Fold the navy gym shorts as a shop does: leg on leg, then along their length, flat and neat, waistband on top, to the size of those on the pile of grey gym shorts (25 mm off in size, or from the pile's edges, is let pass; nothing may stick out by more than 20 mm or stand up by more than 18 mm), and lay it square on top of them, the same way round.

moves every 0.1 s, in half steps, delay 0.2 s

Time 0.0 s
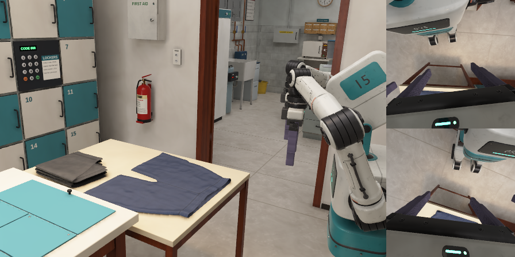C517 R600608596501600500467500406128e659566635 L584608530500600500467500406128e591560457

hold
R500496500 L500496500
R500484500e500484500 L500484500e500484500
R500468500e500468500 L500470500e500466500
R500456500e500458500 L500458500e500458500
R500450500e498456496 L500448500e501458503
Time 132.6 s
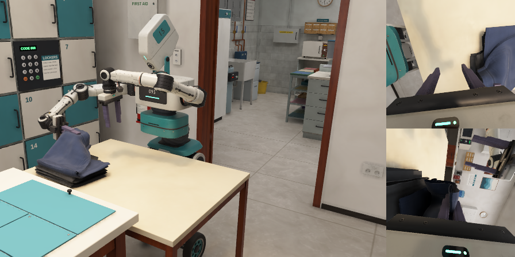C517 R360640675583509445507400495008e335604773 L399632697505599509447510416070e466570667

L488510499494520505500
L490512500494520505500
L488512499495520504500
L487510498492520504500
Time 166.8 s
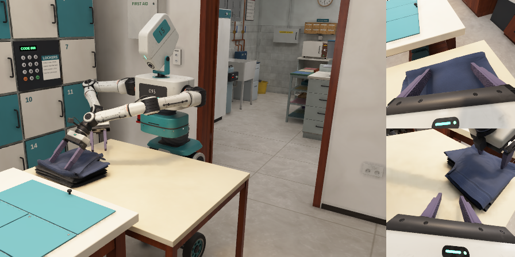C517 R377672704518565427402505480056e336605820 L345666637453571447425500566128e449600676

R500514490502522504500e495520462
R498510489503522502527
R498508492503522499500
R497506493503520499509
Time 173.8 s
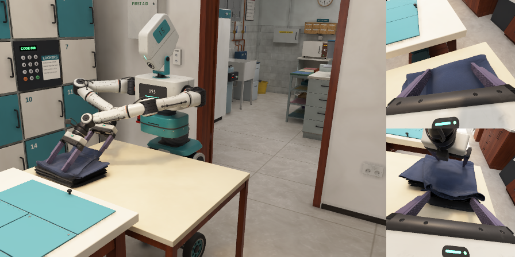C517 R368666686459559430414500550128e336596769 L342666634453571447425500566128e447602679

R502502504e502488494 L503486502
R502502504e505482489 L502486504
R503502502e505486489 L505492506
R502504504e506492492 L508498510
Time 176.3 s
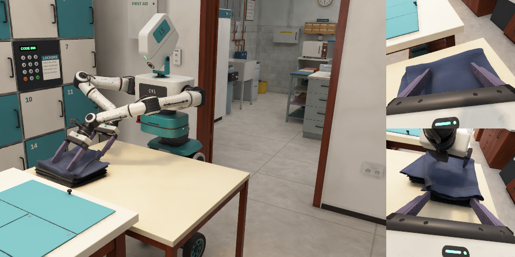C517 R369668689459559430414500550128e341585761 L346668640453570447425500566128e450600675

R497500498 L496502495
R498500496 L497502493
R498498496e495510507 L497504493
R498498496e492516512 L496502495
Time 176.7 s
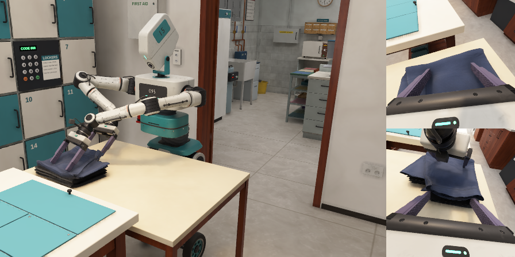C517 R369668689459559430414500550128e341585762 L345668639453570447425500566128e449600676

R497500498e493514510 L496502495
Re497508505 L496502492
R498500496
L498502496
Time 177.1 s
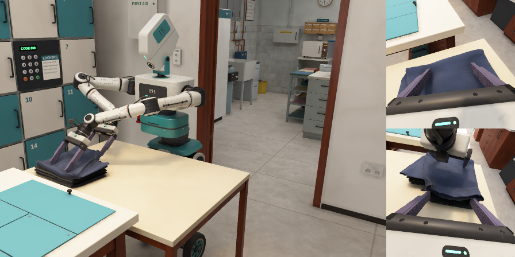C517 R369668688459559430414500551128e340587763 L345668638453571447425500566128e449601676

hold
hold
hold
hold
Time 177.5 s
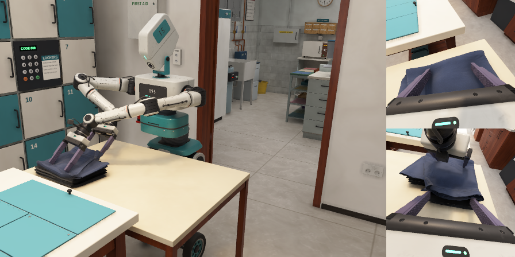C517 R368668688459559430414500550128e340587763 L344668637453571447425500566128e449601677

R500500500
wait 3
R500500500 L500488500
R501500503 L500476500500502500490
R502502504 L501470498500504500500
R502502504 L501472498500506500478
R502502504 L501478498500508500500
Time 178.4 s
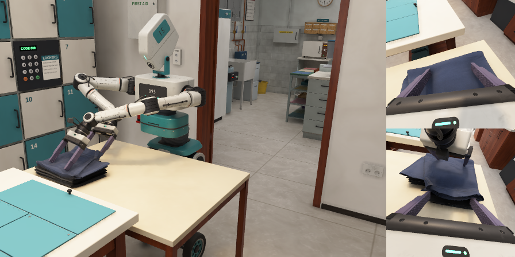C517 R369668688459559430414500550128e339587764 L344665637453571447425500566128e449600676

R502502504e505494493 L501482498500508500470
Re505492493 L501486498500512500500
R502500501 L501490498499516502489
L502492494497518501500
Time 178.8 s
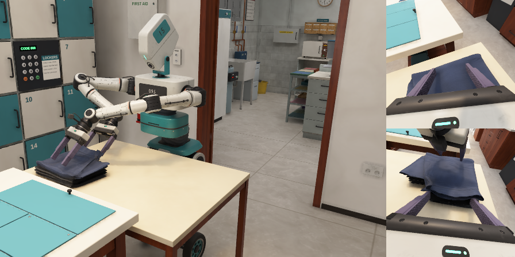C517 R369668689459559430414500551128e340587763 L345660637450571449429500570094e452596673

L501490496494522501489
L499492494494526501500
L501494491493528500489
L501494491493528500500
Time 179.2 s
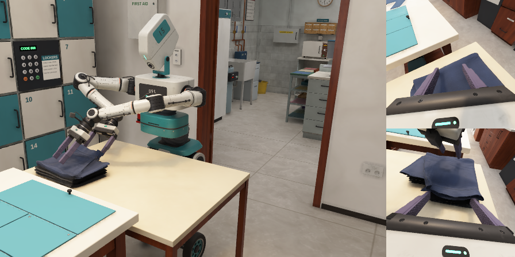C517 R369668689459559430414500550128e340587763 L345658636443569455439501579072e457595668

L500494493493530500488
L500496493491530499500
L501498491491528499500
L501498491492526497500
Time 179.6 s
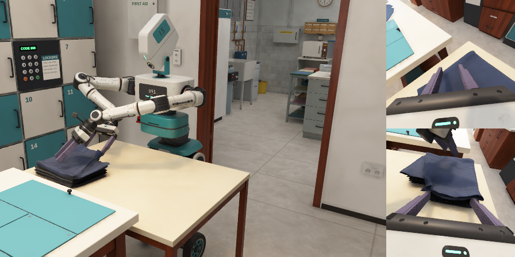C517 R369668689459559430414500550128e340587763 L345657635435567465458506591049e463595663

L502500494492526497500
L503502492491526496500
L501502491491526496500
L500504493489528495500
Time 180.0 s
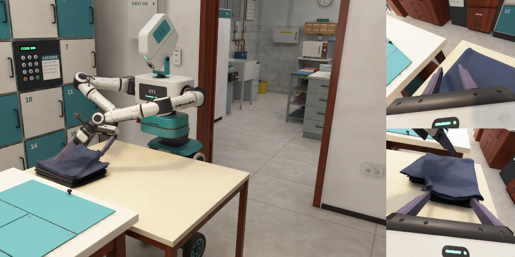C517 R369668689459559430414500550128e340587763 L345656633429566475477513597049e466597661

L503506492487530494500
L501504491487528494500
L501506491487526494500
L500506493487524494500
